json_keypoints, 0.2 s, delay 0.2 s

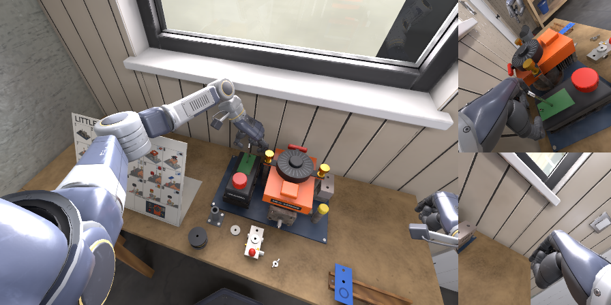R 483 -365 188, 41 -6 -91, 91 -10 41, 0, tips 21 44 80, 17 48 125, 6 44 74, -10 40 66, -22 38 60. L 594 112 129, 0 0 -100, 2 100 0, 30, tips 16 -16 108, 16 -79 109, 6 -44 75, -10 -40 66, -21 -39 60. Base. Camera 107 24 690, 61 21 -76, 32 -95 0
{"right": {"points": [434.5, -357.4, 297.8, 474.2, -363.7, 184.3, 492.4, -365.7, 192.5], "thumb": [21.1, 43.8, 80.4], "index": [17.2, 47.8, 124.5], "middle": [6.1, 43.5, 74.3], "ring": [-10.0, 40.0, 65.8], "little": [-21.9, 38.4, 59.8]}, "left": {"points": [593.8, 111.6, 249.1, 594.7, 137.0, 129.2, 593.7, 86.7, 129.1], "thumb": [15.6, -15.8, 108.5], "index": [15.7, -78.6, 108.9], "middle": [6.3, -43.7, 74.5], "ring": [-9.8, -40.3, 66.0], "little": [-21.2, -39.3, 59.6]}, "base": [0.0, 0.0, 0.000]}

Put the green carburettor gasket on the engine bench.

{"right": {"points": [434.4, -357.5, 297.7, 474.2, -363.8, 184.2, 492.3, -365.8, 192.4], "thumb": [20.8, 44.1, 80.2], "index": [16.6, 48.5, 125.0], "middle": [6.0, 43.6, 74.9], "ring": [-10.0, 40.0, 65.7], "little": [-21.8, 38.4, 59.7]}, "left": {"points": [593.8, 111.8, 238.3, 594.7, 138.2, 118.4, 593.3, 86.1, 118.2], "thumb": [15.3, -14.9, 108.7], "index": [15.5, -79.3, 109.1], "middle": [6.3, -43.7, 74.6], "ring": [-10.0, -40.4, 65.8], "little": [-20.6, -39.5, 59.9]}, "base": [-0.1, 0.0, 0.000]}
